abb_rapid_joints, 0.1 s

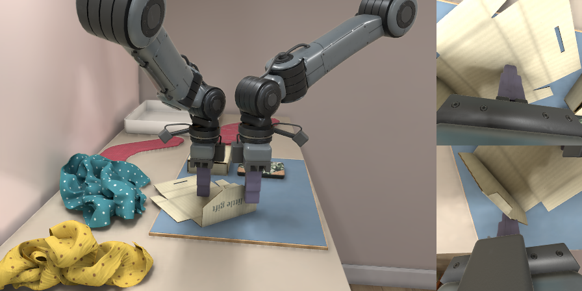R joints -3 21 -74 91 -9 -69 34, 112 -23 57, 0 0 -100, 77 -64 0, 0. L joints 12 6 -66 64 -29 -61 -49, 253 -18 22, -1 1 -100, 64 -77 -1, 0. Torso joints 786. Base. Camera -377 559 422, 67 -66 -32, -69 -72 3
T_ROB_R: MoveAbsJ [-2.7,21.2,-74.3,90.5,-9.0,-69.0,33.7], vmax, fine, tool0;
T_ROB_R: g_MoveTo 0.0;
T_ROB_L: MoveAbsJ [12.3,5.7,-66.3,63.6,-29.1,-60.7,-48.5], vmax, fine, tool0;
T_ROB_L: g_MoveTo 0.0;
Set_torso [786.2];
Set_base [0.0,0.0,0.0];

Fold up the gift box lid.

T_ROB_R: MoveAbsJ [-2.0,20.1,-74.6,86.5,-8.5,-66.4,33.3], vmax, fine, tool0;
T_ROB_L: MoveAbsJ [12.6,5.4,-67.1,62.0,-27.9,-59.3,-48.9], vmax, fine, tool0;
T_ROB_L: g_MoveTo 1.0;
Set_torso [784.9];
Set_base [0.0,-0.1,0.0];
